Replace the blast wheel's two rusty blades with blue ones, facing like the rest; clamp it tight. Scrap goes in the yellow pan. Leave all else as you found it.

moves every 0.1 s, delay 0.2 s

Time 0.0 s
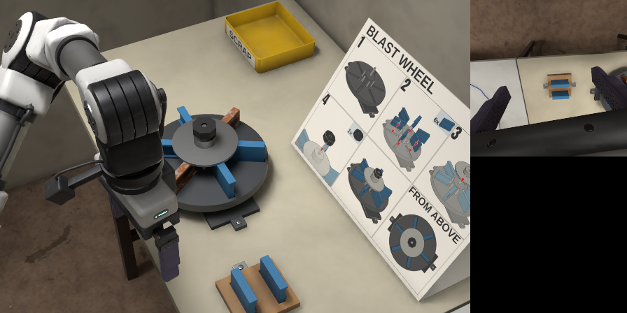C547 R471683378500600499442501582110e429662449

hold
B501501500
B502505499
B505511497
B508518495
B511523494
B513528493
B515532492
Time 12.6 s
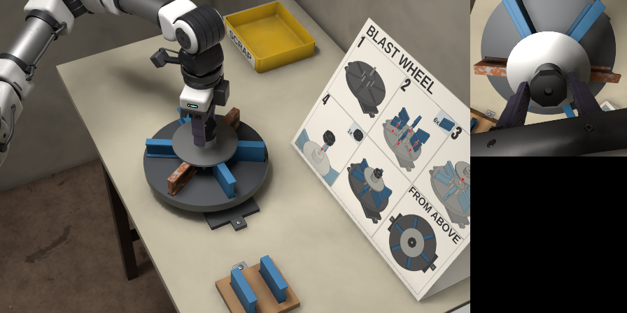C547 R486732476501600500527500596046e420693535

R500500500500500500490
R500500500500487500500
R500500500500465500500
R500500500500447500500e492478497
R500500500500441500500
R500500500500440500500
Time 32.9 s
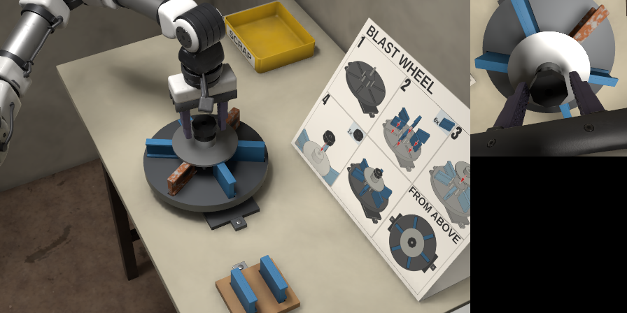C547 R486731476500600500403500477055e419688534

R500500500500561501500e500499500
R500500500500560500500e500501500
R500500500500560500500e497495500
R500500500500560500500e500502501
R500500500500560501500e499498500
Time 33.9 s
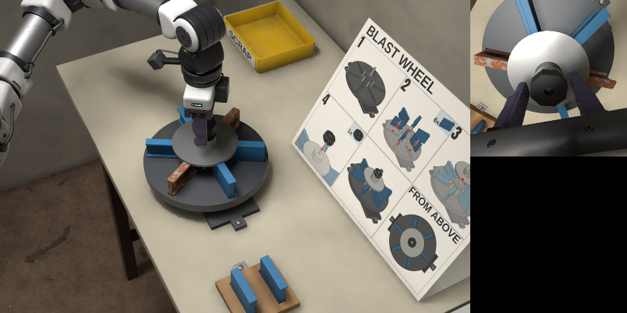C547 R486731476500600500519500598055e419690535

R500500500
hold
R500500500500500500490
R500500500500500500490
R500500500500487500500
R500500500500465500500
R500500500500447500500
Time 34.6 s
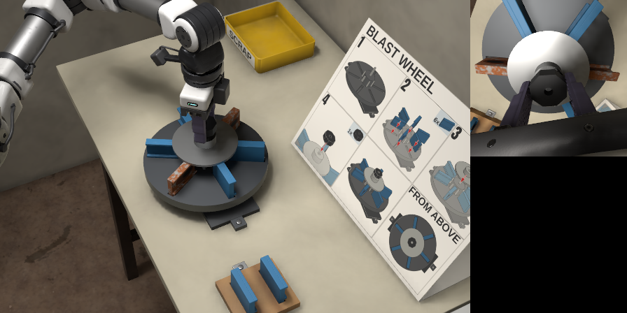C547 R486731476500600500527500596044e420691535

R500500500500441500500e491475495
R500500500500440500500
R500500500500440500500e493482496
R500500500500440499500e497493498
R500500499501440499500e499498500
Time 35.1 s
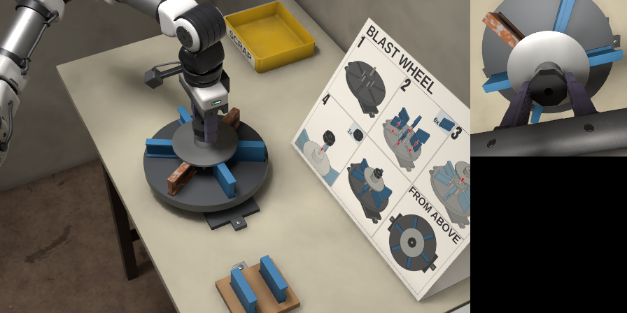C547 R486731476500600500448500585044e416682533

R500500499501439500500e501500500
R500500499500439499500e499499500
R500500499500440499500e499499500
R500500500501440500500e500499500
R500500499501440499500e500500500
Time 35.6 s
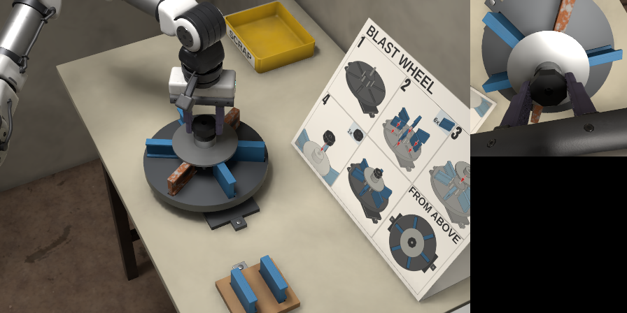C547 R486731476500600500400500498044e416680533

R500500499501440499500e500499499
R500500499501440499500e500498499
R500500500501439499500e501503501
R500500500501439499500e500499500
R501500500501440500500e501501500
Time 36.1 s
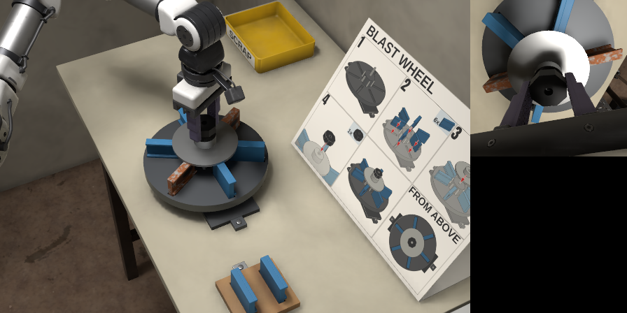C547 R486731476500600499460499408044e415680533

R501500500501440500500e500496498
R501500500501440500500e502500499
R500500500501439500500e500495498
R500500500501439500500e502500499
R500500500501439500500e501496498
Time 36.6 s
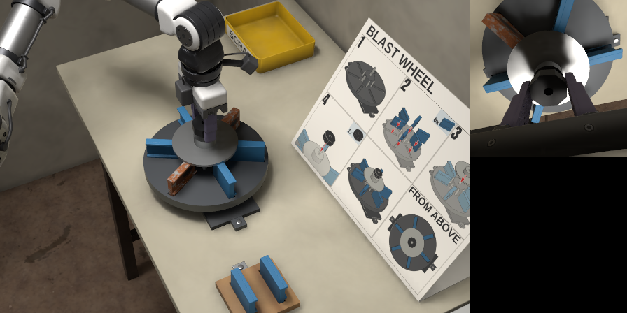C547 R486730476500600499559499420044e415680533

R500500500501440500500e503501499
R500500500501440501500e501495498
R500500500501440501500
R500500500501450501500
R500498500501468501500e497487495
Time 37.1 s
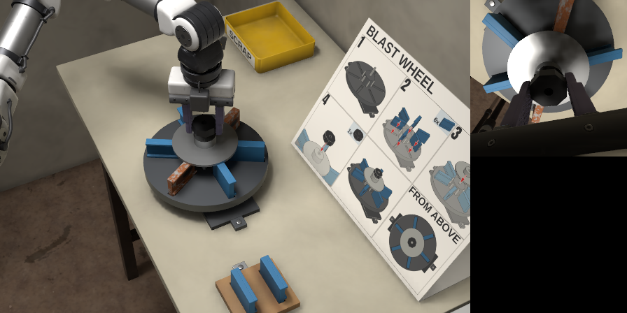C547 R486730476501600499600499501044e415680533

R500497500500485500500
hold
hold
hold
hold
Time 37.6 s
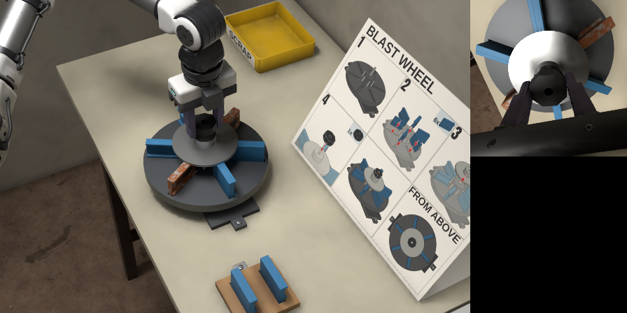C547 R486730476500600500587500549044e414674531

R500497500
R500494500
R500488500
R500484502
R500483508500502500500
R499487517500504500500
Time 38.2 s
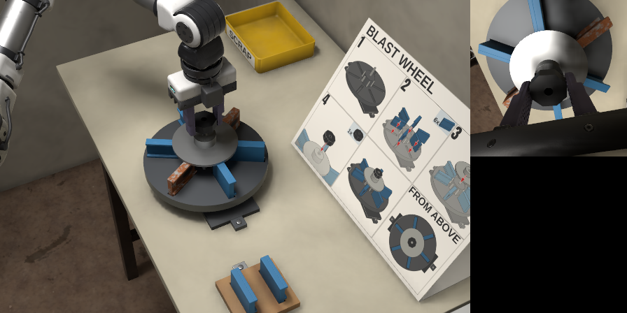C547 R486727476500600500587500549045e413673530

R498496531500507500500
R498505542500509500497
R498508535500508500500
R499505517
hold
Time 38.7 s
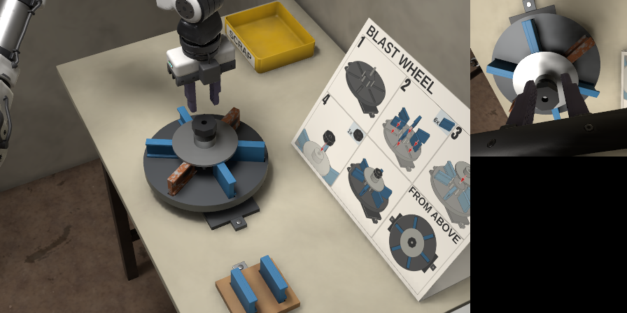C547 R485723487501600500591500541034e407675533

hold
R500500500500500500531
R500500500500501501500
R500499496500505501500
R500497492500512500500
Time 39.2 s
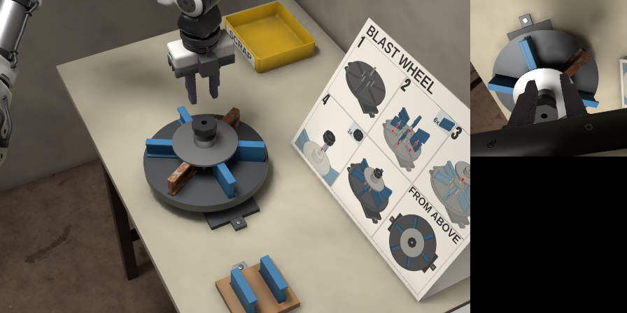C547 R485724491501600500593499538031e406676534

R501495484500523500500
R501494478500532500500
R502496473500538500500
R501499474500539500500
R501504478500533500500e519514500
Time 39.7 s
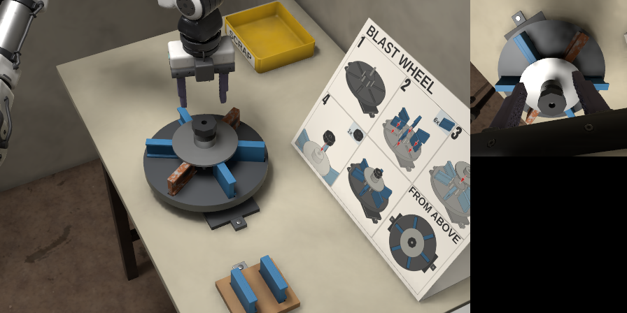C547 R486722484500600500600500504062e412678533

R501510484499524500500
R501516492500513500500
R500518497500505500500
R500514499
R500510500
